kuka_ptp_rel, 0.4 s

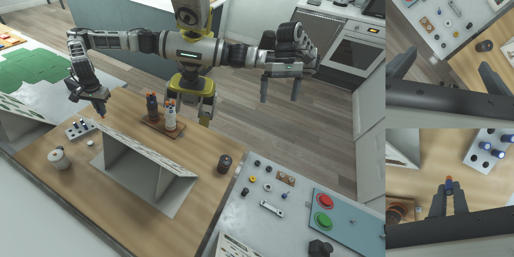R joints 95 73 -90 113 94 -93 -142, 390 -328 114, 0 1 -100, 4 -100 -1, 13. L joints 135 85 -89 127 -85 110 -121, 337 373 303, 45 16 -88, 34 -94 0, 110. Torso joints 378. Base. Camera 901 140 704, -65 -7 -75, -19 98 7

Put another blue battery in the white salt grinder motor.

R: PTP_REL {A1 7.36, A2 -10.08, A3 1.36, A4 6.75, A5 9.45, A6 -1.94, A7 9.55}
R: GRIP(7.6)
L: PTP_REL {A1 0.11, A2 -0.16, A3 0.10, A4 -0.22, A5 0.12, A6 0.17, A7 -0.04}
SET_torso({t1 -1.5})
